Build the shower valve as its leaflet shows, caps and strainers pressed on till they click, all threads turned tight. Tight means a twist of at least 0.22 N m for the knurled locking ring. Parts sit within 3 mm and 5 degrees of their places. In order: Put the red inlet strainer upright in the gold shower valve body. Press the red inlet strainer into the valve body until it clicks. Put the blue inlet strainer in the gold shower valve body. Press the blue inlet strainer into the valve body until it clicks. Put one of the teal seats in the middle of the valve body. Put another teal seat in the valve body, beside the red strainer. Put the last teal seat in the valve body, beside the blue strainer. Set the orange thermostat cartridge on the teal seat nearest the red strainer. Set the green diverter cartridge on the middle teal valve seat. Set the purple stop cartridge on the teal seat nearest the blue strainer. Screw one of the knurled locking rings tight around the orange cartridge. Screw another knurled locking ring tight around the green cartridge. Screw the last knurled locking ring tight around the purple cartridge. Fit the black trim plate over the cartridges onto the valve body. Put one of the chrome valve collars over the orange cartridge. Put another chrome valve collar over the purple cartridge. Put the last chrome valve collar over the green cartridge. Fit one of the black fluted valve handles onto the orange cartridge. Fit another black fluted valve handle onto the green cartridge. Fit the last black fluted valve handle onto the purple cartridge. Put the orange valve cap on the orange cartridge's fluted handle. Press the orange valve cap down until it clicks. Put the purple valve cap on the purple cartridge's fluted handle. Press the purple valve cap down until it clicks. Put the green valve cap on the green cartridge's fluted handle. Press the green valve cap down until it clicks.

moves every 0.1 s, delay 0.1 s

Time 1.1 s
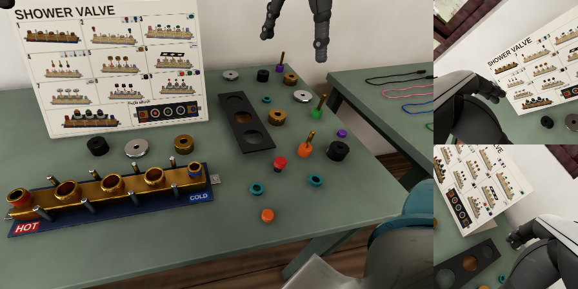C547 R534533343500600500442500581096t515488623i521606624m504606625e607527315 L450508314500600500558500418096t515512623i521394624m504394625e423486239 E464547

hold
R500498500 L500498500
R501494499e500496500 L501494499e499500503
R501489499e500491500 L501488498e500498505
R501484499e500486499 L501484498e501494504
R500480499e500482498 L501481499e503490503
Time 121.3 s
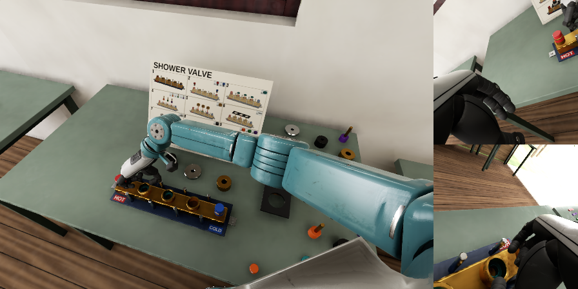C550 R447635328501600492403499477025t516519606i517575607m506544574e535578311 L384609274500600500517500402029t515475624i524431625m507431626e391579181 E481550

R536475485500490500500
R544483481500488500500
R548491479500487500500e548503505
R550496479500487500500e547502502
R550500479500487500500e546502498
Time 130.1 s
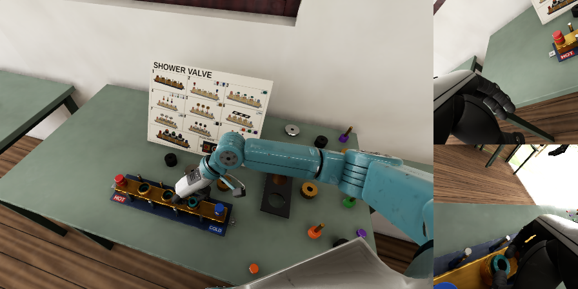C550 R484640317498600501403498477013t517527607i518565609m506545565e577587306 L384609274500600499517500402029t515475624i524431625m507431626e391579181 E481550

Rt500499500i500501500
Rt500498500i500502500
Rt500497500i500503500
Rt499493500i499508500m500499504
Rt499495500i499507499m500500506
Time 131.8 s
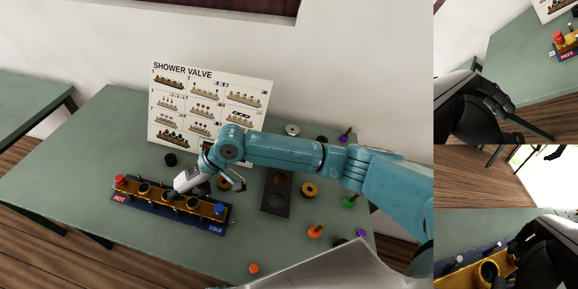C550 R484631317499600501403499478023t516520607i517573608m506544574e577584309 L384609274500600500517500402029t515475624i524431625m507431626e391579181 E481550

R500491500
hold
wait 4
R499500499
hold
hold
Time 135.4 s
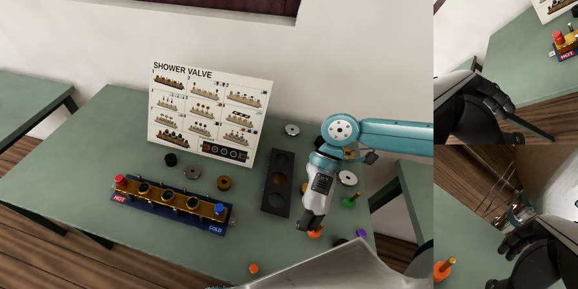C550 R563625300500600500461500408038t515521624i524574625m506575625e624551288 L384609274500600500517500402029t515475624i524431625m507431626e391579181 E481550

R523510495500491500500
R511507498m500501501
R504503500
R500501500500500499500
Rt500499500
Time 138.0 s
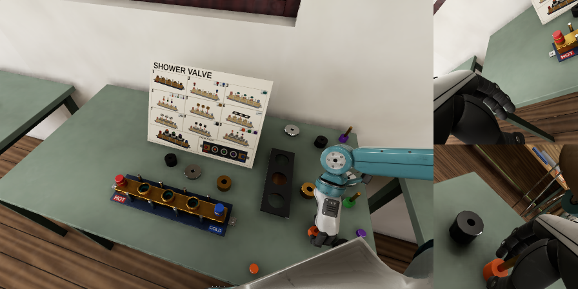C550 R571647298500600500471500404025t515526624i524567625m506565626e621560289 L384609274500600499517500402029t515475624i524431625m507431626e391579181 E481550

Ri500496500m500500499
Ri500496500
Rt500503500i499500500m500499500
Rt501510498i499498499m500496499
Rt501511498
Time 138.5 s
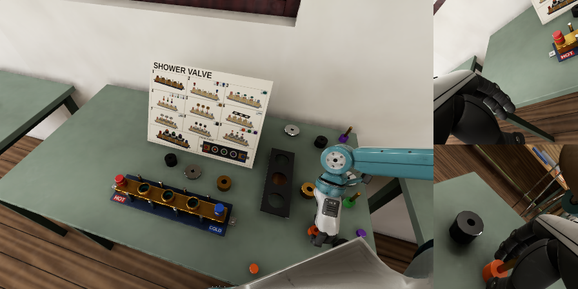C550 R571647298500600500471500404024t515525624i524563625m506564625e621560289 L384609274500600500517500402029t515475624i524431625m507431626e391579181 E481550

R500498500t500508498
R498488500t500508498i500496499m500496498
R495477501500501500500t500510498i500495499m500495498
R483470504500504500500
R470467507500506500500t501511497i499494498m499494498
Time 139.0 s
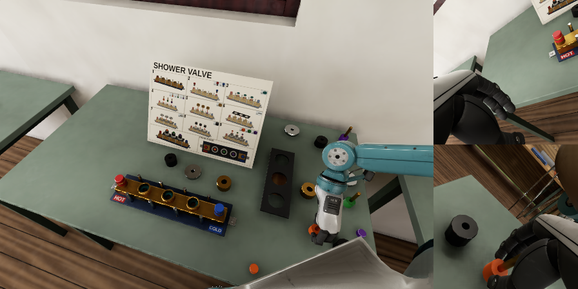C550 R570640298500600500470500405022t515527624i524563625m507564625e622556289 L384609274500600500517500402029t515475624i524431625m507431626e391579181 E481550

R459470510500508500500t501513497m499493498
R452477511500509500500t501515496i499493498m499492497
R449483512500510501500
R448487512500511501500
R448490513500511500500
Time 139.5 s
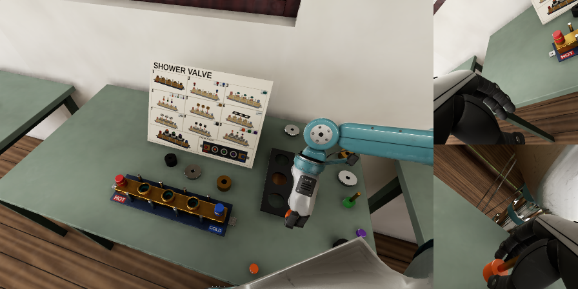C550 R549628303500600500457500410021t515527624i524563625m506563625e616562295 L384609274500600499517499402029t515475624i524431625m507431626e391579181 E481550

R447491513500511500500
R447493512500511501500e466516522
R447494512500511501500
R447495512500511501500
R447495512501511500500
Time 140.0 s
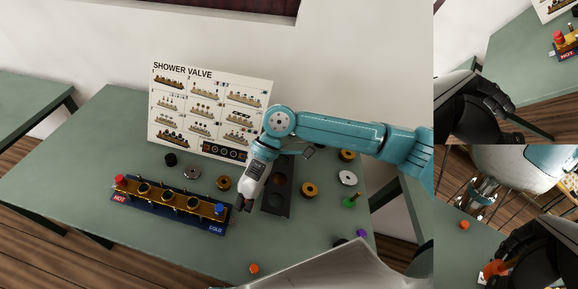C550 R520623310500600500439500420021t515527624i524563625m506563625e598572307 L384609274500600499517499402029t515475624i524431625m507431626e391579181 E481550

R447496512501511500500
R446496513500510501500
R447496513500510501500
R447496512501511501500
R447497512501511501500
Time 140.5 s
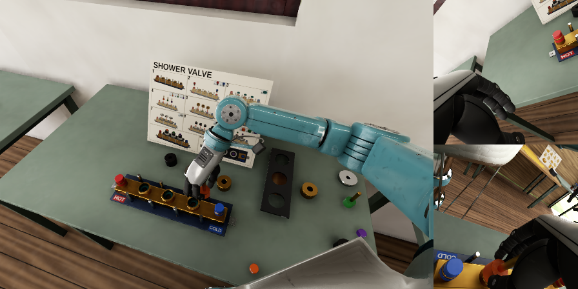C550 R488621318500600500424500435021t515527624i524563625m506563625e570577315 L384609274500600499517499402029t515475624i524431625m507431626e391579181 E481550

R447498512501511500500
R447500513500511500500
R447501513500511501500
R449505512501511501500
R453508511501510501500
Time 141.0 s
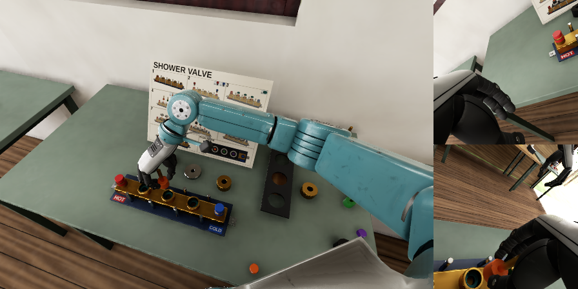C550 R460621324500600499412500452021t515527624i524563625m506563625e544576315 L384609274500600499517499402029t515475624i524431625m507431626e391579181 E481550

R466512509501507501500
R479514506501504500500
R491510503501502500500
hold
hold
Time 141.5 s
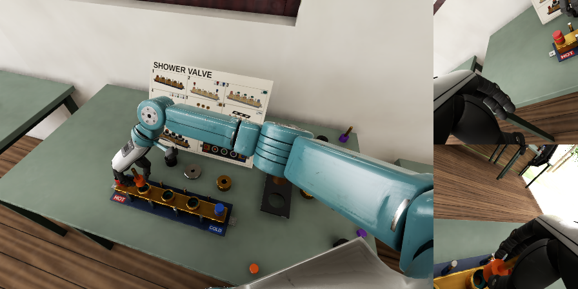C550 R446626327500600500408500461021t515527624i524563625m506563625e533575312 L384609274500600499517499402029t515475624i524431625m507431626e391579181 E481550

hold
R501506501
R501512501
R500514500
R500512500
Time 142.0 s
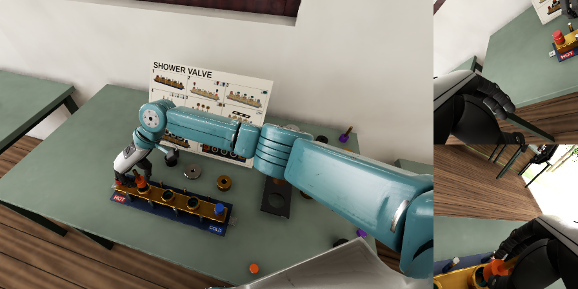C550 R447628328500600500408500461021t515527624i524563625m506563625e533576312 L384609274500600499517500402029t515475624i524431625m507431626e391579181 E481550

R501509500e500500499
R501506500
R501504500
R499503500
R498502500
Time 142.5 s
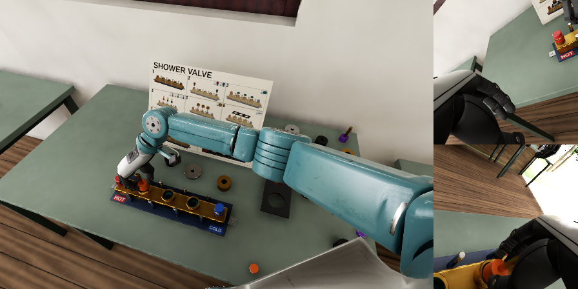C550 R447633328500600500408500461021t515527624i524563625m506563625e532577311 L384609274500600499517500402029t515475624i524431625m507431626e391579181 E481550

R498501500
hold
R501500499
R502501499
R502501500
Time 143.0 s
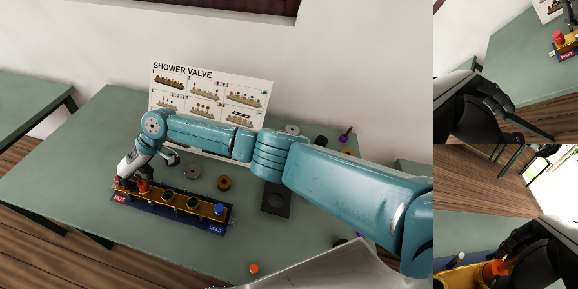C550 R447634327500600500408500461021t515527624i524563625m506563625e532577311 L384609274500600499517500402029t515475624i524431625m507431626e391579181 E481550

R501500502
R500501502i498492497
hold
R500502501
R500503501
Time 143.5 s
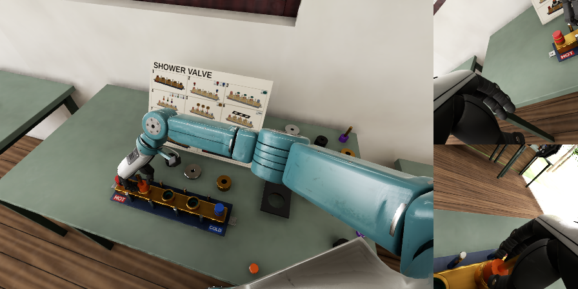C550 R447634328500600500408500461021t515527624i524563625m506563625e531577311 L384609274500600500517500402029t515475624i524431625m507431626e391579181 E481550

hold
hold
R500504501t502524492i498488496m500489495
R500506501t504535485i497482493m500483492
R500507500t504536484
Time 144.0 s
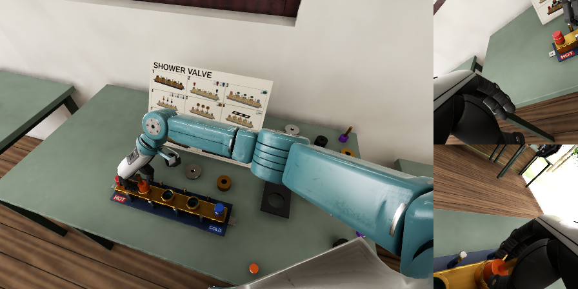C550 R446634328500600500408500461020t515527624i524563625m506563625e531577311 L384609274500600500517500402029t515475624i524431625m507431626e391579181 E481550

R500508500t504536485
R501508500m498482492
R501508500
R501509500
R501510500
